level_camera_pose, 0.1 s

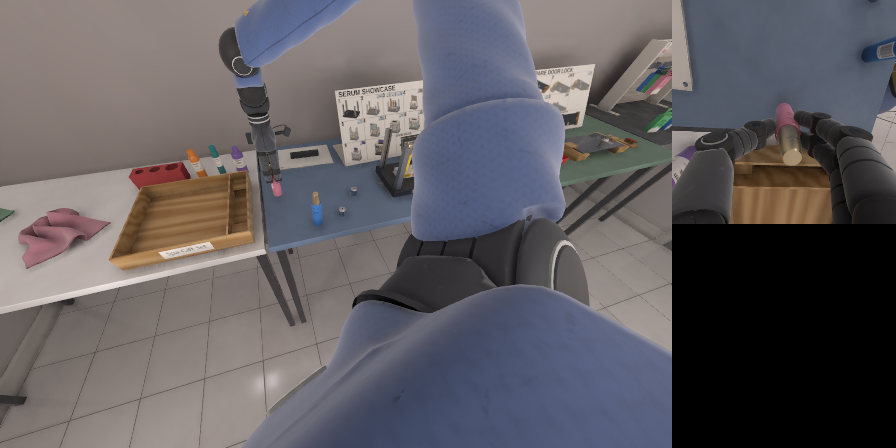R -221 477 651, 1 100 -3, 28 -3 -96, 20, tips 0 -20 176, 15 22 178, -15 22 178. Base. Head -47 48. Camera 592, 0 75 66, 100 0 0
R445619413501600497528497404020t500500500i500500500m500500500 B500500500 E500500

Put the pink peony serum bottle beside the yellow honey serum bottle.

R450609414501600497528497404005t500519492i500484495m500484495
